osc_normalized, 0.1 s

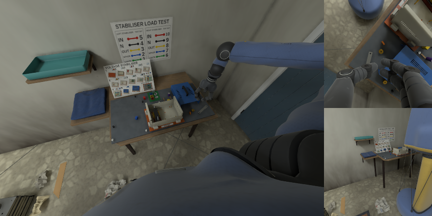R 576 -488 956, 3 5 -100, 80 59 6, 6, tips 0 -13 174, 15 17 177, -15 15 176. Base. Head -17 53. Camera 126 -31 1581, 58 -18 -80, -30 -96 0

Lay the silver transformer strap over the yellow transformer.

[-0.012, -0.096, -0.105, -0.001, 0.009, -0.069, 0.80, 0.000, 0.000, 0.000, 0.000, 0.000, 0.000, 0.000, 0.000, 0.000, 0.000, 0.000, 0.000, 0.000, 0.000]
